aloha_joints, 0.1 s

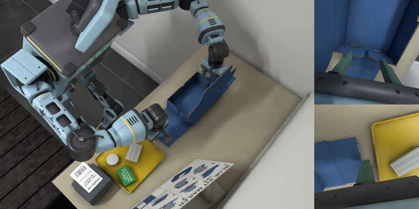R joints 113 17 -95 88 -95 83 -104, 515 -40 39, 1 1 -100, -7 -100 -1, 0. L joints 129 54 -110 90 96 -79 -59, 546 360 82, 0 1 -100, -100 7 0, 70. Torso joints 386. Base. Camera 851 -546 1330, -29 43 -86, 80 60 3
[2.244, 0.947, -1.912, 1.574, 1.672, -1.382, -1.036, 0.63, 1.972, 0.296, -1.655, 1.542, -1.660, 1.450, -1.820, 0.00, 0.386, 0.000, 0.000, 0.000]

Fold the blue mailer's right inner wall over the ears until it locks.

[2.212, 0.927, -1.924, 1.538, 1.678, -1.369, -1.050, 0.65, 1.968, 0.293, -1.654, 1.526, -1.660, 1.454, -1.834, 0.00, 0.386, 0.000, 0.000, 0.000]
